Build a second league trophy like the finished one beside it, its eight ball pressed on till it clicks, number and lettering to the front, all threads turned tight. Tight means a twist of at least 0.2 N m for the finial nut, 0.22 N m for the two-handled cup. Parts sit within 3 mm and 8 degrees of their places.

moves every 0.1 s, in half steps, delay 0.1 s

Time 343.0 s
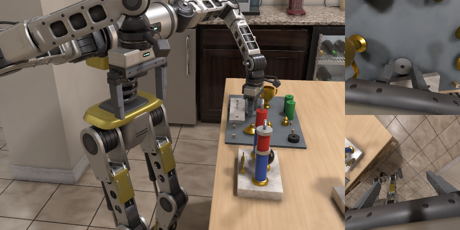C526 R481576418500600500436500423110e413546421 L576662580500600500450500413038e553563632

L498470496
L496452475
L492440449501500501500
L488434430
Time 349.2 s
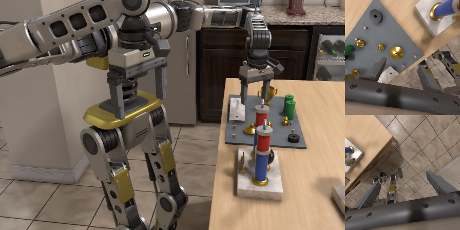C526 R481576418500600500436500423110e413546421 L567630540499600504407500464076e569568610

L517554594503534500500
L510552596501534501500
L500546598500534500500
L487540600497534500500
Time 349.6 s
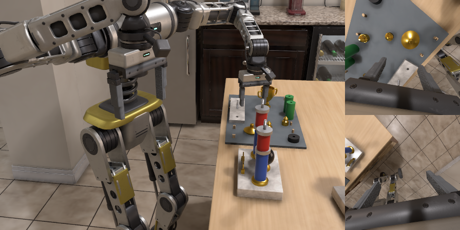C526 R481576418500600500436500423110e413546421 L570641560500600505401500489076e558565626

L475534599496532499500
L467528595496532499500
L464522584494528500500e430462550
L468516568496522502500
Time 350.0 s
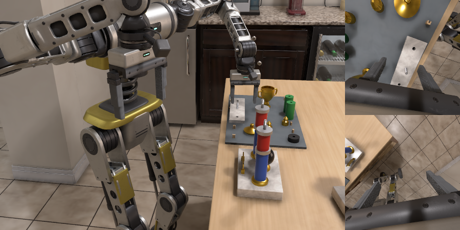C526 R481576418500600500436500423110e413546421 L563648581501600501401500512076e543556639

L482508538497514500500
L495504514
hold
L500500500
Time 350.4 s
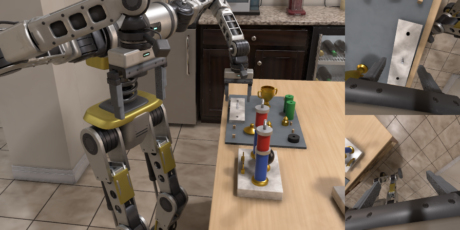C526 R481576418500600500436500423110e413545421 L561649586501600500402501518076e539554642

L500502500
L500522500501498501500
L501542499
L501550499
L500546500
